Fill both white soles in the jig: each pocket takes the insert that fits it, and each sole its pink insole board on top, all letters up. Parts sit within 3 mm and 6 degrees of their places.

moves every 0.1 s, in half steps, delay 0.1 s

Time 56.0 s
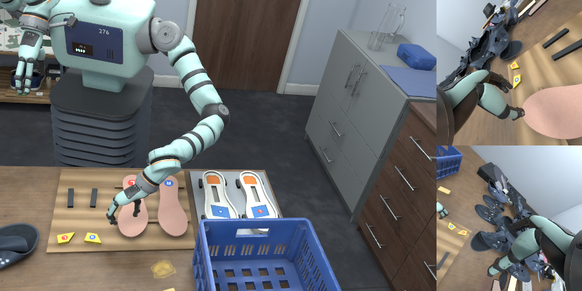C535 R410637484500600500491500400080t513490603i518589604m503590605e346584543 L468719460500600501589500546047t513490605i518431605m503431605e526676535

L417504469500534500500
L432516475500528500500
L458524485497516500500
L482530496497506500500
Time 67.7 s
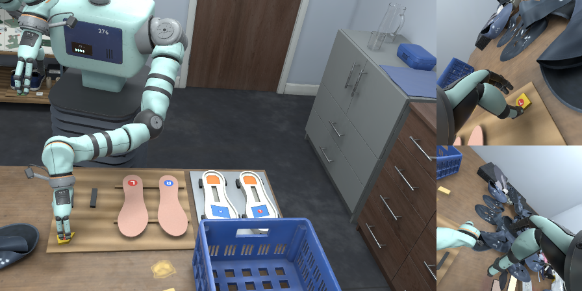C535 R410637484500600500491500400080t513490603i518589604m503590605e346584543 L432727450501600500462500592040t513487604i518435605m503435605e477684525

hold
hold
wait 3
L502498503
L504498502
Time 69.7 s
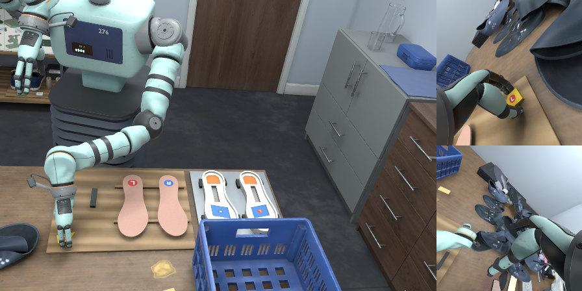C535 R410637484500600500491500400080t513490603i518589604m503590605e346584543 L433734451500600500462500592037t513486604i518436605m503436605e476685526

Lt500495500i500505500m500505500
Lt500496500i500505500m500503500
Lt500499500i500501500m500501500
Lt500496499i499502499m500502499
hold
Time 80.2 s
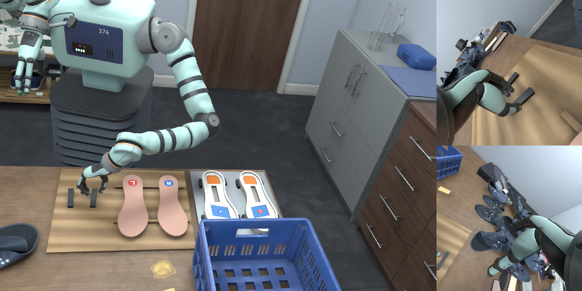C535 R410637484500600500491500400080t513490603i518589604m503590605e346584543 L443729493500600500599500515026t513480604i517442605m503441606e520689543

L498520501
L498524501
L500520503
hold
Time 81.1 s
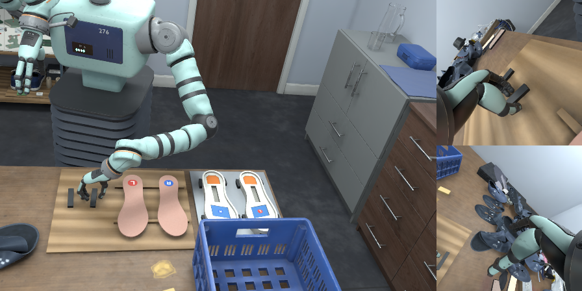C535 R410637484500600500491500400080t513490603i518589604m503590605e346584543 L443734493501600500599499515024t513479604i517442605m503443605e519691544

Lt500496500i500504500m500504500
Lt500501500i500499500m500504500
Lt500495499i500502499m500500499
Lt500493498i500504499
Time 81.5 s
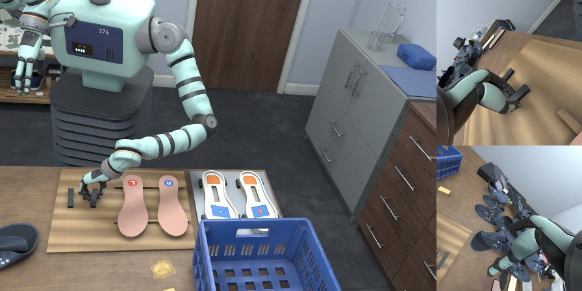C535 R410637484500600500491500400080t513490603i518589604m503590605e346584543 L443734493501600500599499515014t513475605i517448605m503448605e519691544

hold
L500486503m500502500
L500466503i500505499
L507446502t501495499
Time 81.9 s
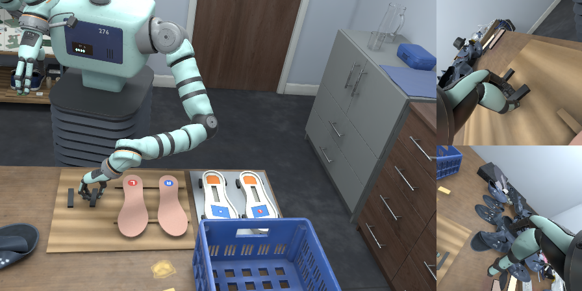C535 R410637484500600500491500400080t513490603i518589604m503590605e346584543 L443733493501600500599499515013t513473604i518448605m503447605e519690543

L522430505501500502500
L550436511
L579462516500500500500e559472532
L600484520e564478551
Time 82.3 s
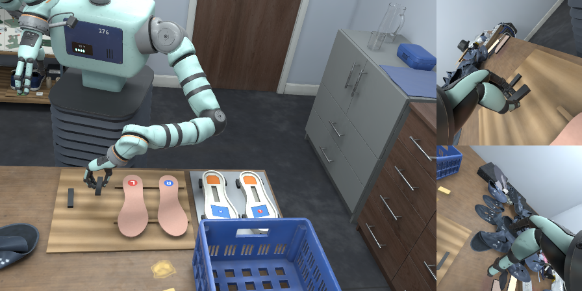C535 R410637484500600500491500400080t513490603i518589604m503590605e346584543 L448721494500600500599500515013t513474605i518449606m503448605e527683543

L607494522
L609498521
L609498521502498499500
L609498521
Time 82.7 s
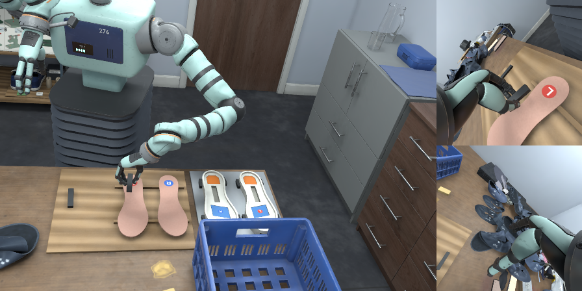C535 R410637484500600500491500400080t513490603i518589604m503590605e346584543 L471719499500600500599500515013t513474605i518449606m503448605e541677555

L609498521
L609498521e535470557
L610498523e528474554
L610500523500498500500
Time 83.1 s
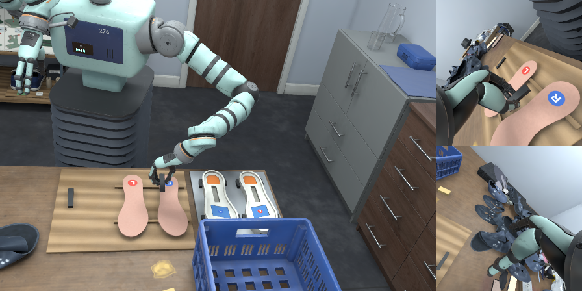C535 R410637484500600500491500400080t513490603i518589604m503590605e346584543 L495719503500600500599500516013t513474605i518449606m503448605e551669569

L610498520
L609498521
L607500522500500497500
L592510519
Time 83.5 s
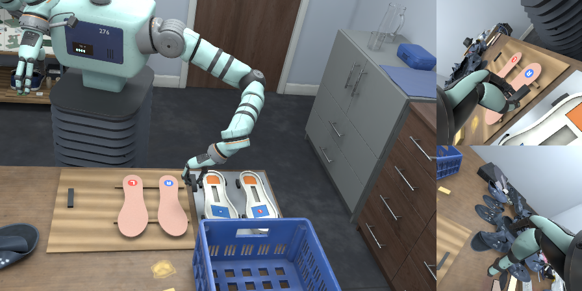C535 R410637484500600500491500400080t513490603i518589604m503590605e346584543 L519719507499600500599501517013t513474605i518449606m503448605e555663579

L568526515
L539534510
L515530506
L502520503
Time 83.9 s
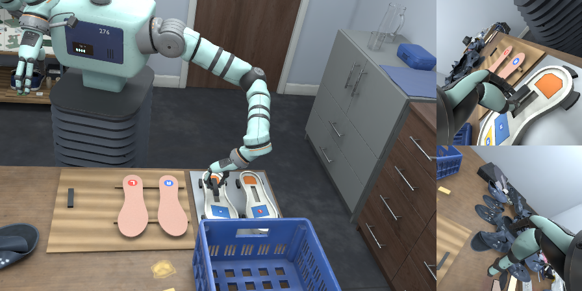C535 R410637484500600500491500400080t513490603i518589604m503590605e345584543 L534724510499600500599501517013t513474605i518449606m503448605e555664582

L500508503
hold
hold
hold
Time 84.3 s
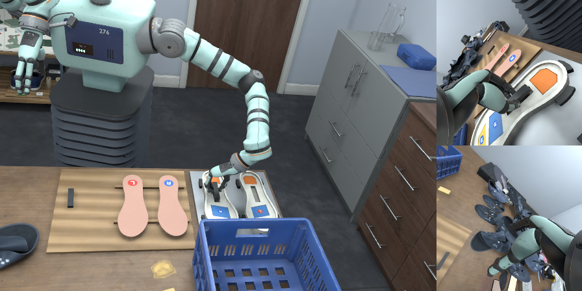C535 R410637484500600500491500400080t513490603i518589604m503590605e345584543 L535727510500600500599500517013t513474605i518449606m503448605e555666581

hold
L500500500500496500500
L501504502500492503500
L500508503500494503500
L497508502t501495499i500503499m500501499
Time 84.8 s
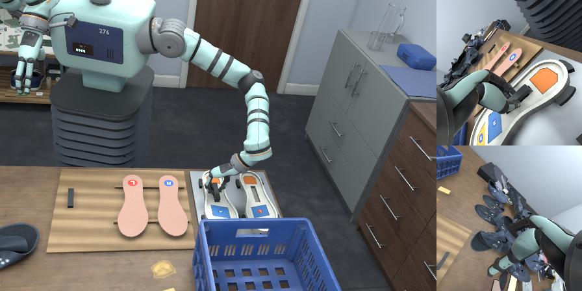C535 R410637484500600500491500400080t513490603i518589604m503590605e346584543 L535728510499600500598501520013t513474605i518449606m503448605e555667582

Lt500498500i500501500m500501500
L498498501t500501500i500499500m500499500
Lt500501500i500499500m500498500
Lt500502500i500498500m500498500
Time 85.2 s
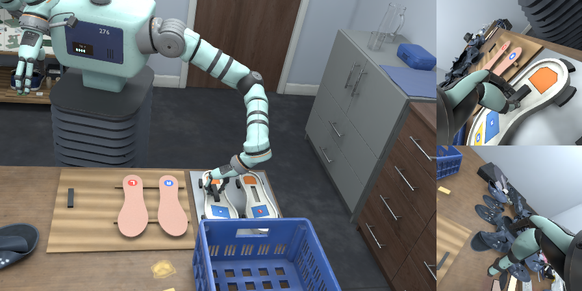C535 R410637484500600500491500400080t513490603i518589604m503590605e346584543 L535729510499600500598501521014t513474605i518448606m503447605e554668582

L500498503t500503500i500498500m500497500
Lt500504500i500497500
Lt500505500
hold
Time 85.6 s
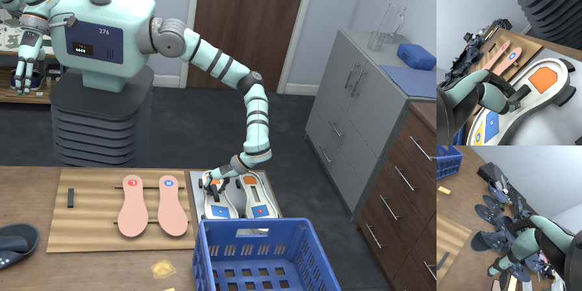C535 R410637484500600500491500400080t513490603i518589604m503590605e346584543 L535729510499600500598501521018t513476604i518446606m503444605e554668582

Lt500504500i500498500
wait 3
Lt500499501
Lt500497499i500502499m501501499
L498494501t500495499i500504499m501502499
L496480501t500497499i500502499m500501500
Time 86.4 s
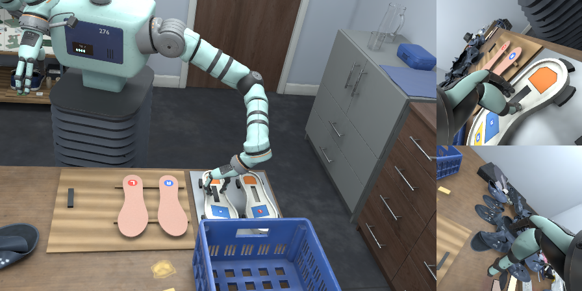C535 R410637484500600500491500400080t513490603i518589604m503590605e346584543 L535729510499600500598501521023t513479605i518444605m503444605e554668582

L490462500t500501500i500498500m500498500
L465452497t500504501i500495501m500496501
L438450493
L416466487500498500500
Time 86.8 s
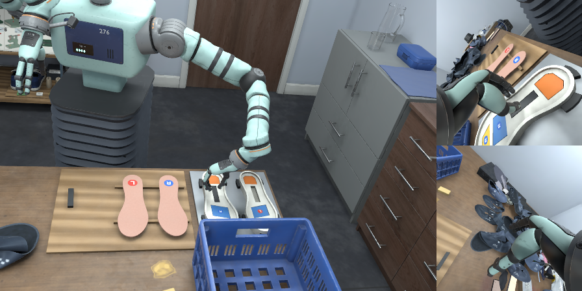C535 R410637484500600500491500400080t513490603i518589604m503590605e345584543 L532723509499600500598501521022t513478604i518444605m504443605e556664582

L401486484
L394496482
L394496482
L395496484
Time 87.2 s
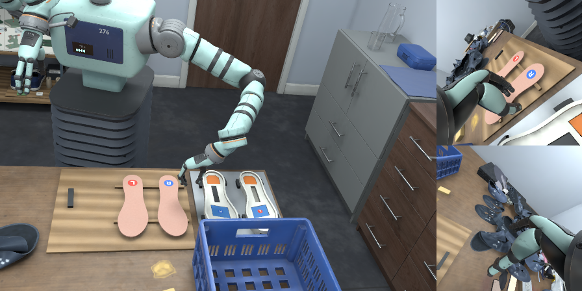C535 R410637484500600500491500400080t513490603i518589604m503590605e346584543 L511719506500600500598500521026t513480605i518442606m504441606e555664577

L394496485498498501500
L392496483
L394496482
L395496484e454542442
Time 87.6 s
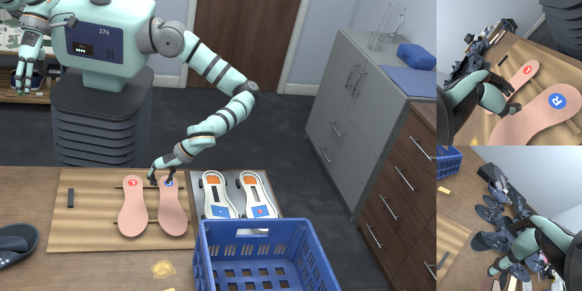C535 R410637484500600500491500400080t513490603i518589604m503590605e346584543 L489719502500600500597500522026t513480605i518442606m504441606e550670566

L394496485500498500500e448542441
L392496483
L394496482
L395496484
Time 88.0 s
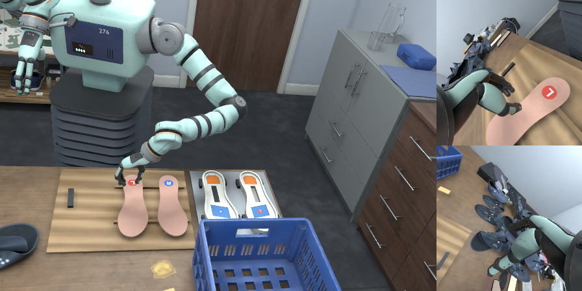C535 R410637484500600500491500400080t513490603i518589604m503590605e346584543 L466719498500600501597500523026t513480605i518442606m504441606e539678553

L394496485
L392498483498498501500e419528447
L395500484e417526453
L408506487e422520463
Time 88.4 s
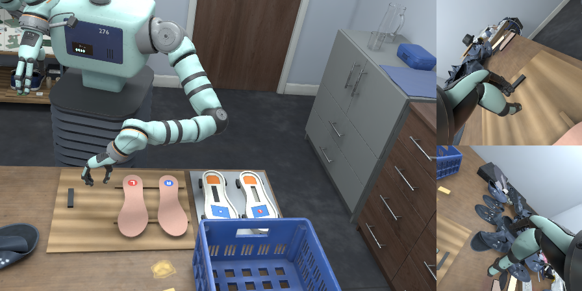C535 R410637484500600500491500400080t513490603i518589604m503590605e346584543 L443719493500600501597500524026t513480605i518442606m504441606e523684540

L423516490
L452526494497500500500
L480532498
L496530501
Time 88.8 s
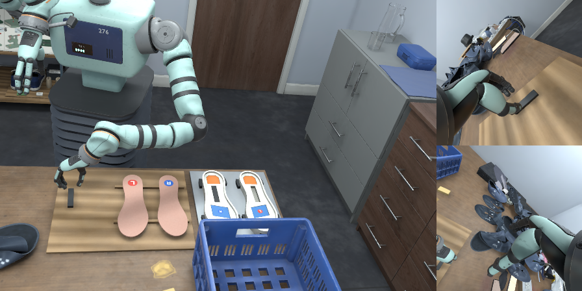C535 R410637484500600500491500400080t513490603i518589604m503590605e346584543 L427723491500600500597500524026t513480605i518442606m504441606e510688534

L500524503
L500512503
L498502501
hold
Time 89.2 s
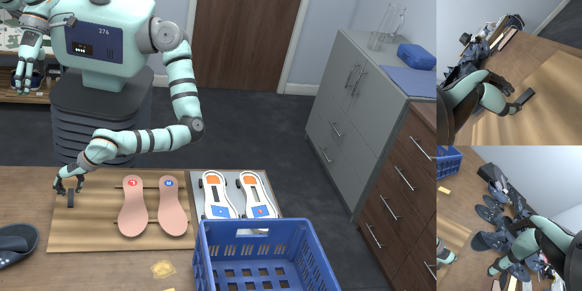C535 R410637484500600500491500400080t513490603i518589604m503590605e346584543 L426729490500600500597500524026t513480605i518442606m504441606e508690536

hold
hold
L501508502
L501520502
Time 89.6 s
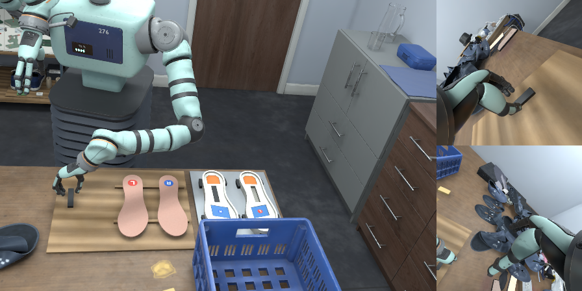C535 R410637484500600500491500400080t513490603i518589604m503590605e346584543 L426729490500600500597500524026t513480605i518442606m504441606e508690536

L500522503
L500520503
hold
hold
